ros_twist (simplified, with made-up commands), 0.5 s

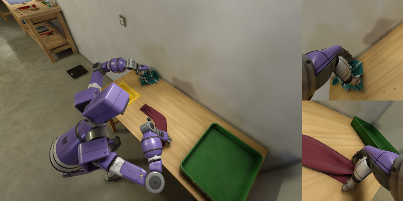R 488 -155 823, 0 0 -100, 91 -42 0, 96, tips 15 -9 124, 21 102 125, 4 102 125, -12 102 122. L 550 379 966, 16 6 -99, -94 -30 -17, 64, tips 15 -7 124, 21 -87 125, 4 -87 125, -12 -87 122. Base. Camera 254 -479 1778, 24 57 -79, 94 -35 3

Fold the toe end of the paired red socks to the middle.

right_twist: {linear: {x: 0.000, y: 0.000, z: -0.019}, angular: {x: 0.00, y: 0.00, z: 0.00}}
right_gripper: {position: 0.087}
right_thumb: {thumb_x: 0.000, thumb_y: 0.015, thumb_z: 0.000}
right_index: {index_x: 0.000, index_y: -0.013, index_z: 0.000}
right_middle: {middle_x: 0.000, middle_y: -0.012, middle_z: 0.001}
right_ring: {ring_x: 0.000, ring_y: -0.007, ring_z: 0.000}
left_twist: {linear: {x: 0.000, y: 0.000, z: 0.000}, angular: {x: 0.00, y: 0.00, z: 0.00}}
left_gripper: {position: 0.064}
left_thumb: {thumb_x: 0.000, thumb_y: 0.000, thumb_z: 0.000}
left_index: {index_x: 0.000, index_y: 0.000, index_z: 0.000}
left_middle: {middle_x: 0.000, middle_y: 0.000, middle_z: 0.000}
left_ring: {ring_x: 0.000, ring_y: 0.000, ring_z: 0.000}
cmd_vel: {linear: {x: 0.000, y: 0.000}, angular: {z: 0.000}}
